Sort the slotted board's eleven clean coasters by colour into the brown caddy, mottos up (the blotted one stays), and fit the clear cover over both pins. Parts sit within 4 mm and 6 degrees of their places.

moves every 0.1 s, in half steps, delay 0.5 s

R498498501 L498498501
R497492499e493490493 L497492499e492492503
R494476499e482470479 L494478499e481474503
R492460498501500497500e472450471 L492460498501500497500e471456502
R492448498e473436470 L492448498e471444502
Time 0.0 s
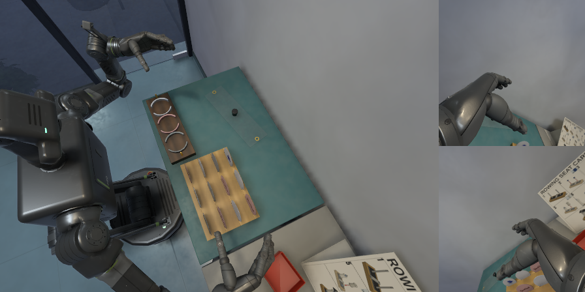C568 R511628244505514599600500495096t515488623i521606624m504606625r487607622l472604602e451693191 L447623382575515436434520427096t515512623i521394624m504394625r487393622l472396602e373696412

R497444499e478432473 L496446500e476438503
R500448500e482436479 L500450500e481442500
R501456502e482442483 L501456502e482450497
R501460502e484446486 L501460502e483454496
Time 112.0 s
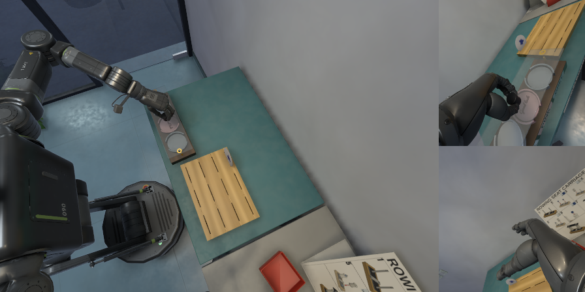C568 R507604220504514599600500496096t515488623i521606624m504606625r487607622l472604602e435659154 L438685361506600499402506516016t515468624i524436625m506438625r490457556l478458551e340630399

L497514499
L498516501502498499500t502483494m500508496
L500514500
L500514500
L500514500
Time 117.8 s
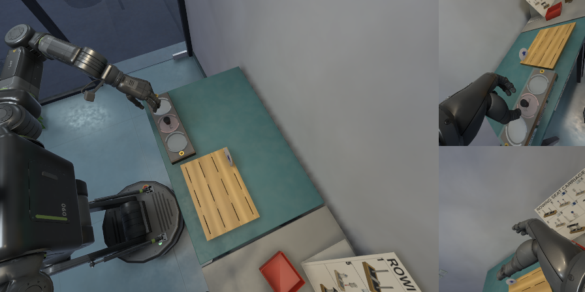C568 R507604220504514599600500496096t515488623i521606624m504606625r487607622l472604602e435659154 L429661357506600499401506516039t515480625i524426625m507426626r490460566l478461559e333624398

done
